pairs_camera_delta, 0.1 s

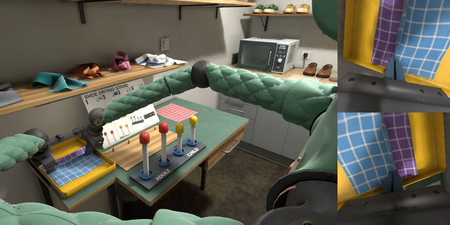R -395 192 1057, -39 82 42, -71 -56 43, 3. L -508 242 942, -9 67 73, 70 56 -43, 3. Base. Camera 645, 0 -91 -42

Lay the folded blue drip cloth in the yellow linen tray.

R: position x=-1 y=-1 z=+1 rotation rx=-0.2 ry=+0.1 rz=-0.1 grip=+3 | L: position x=-1 y=+0 z=+1 rotation rx=+0.0 ry=-0.2 rz=-0.1 grip=+3 | base forward=+0 left=+0 turn_left=+0.0
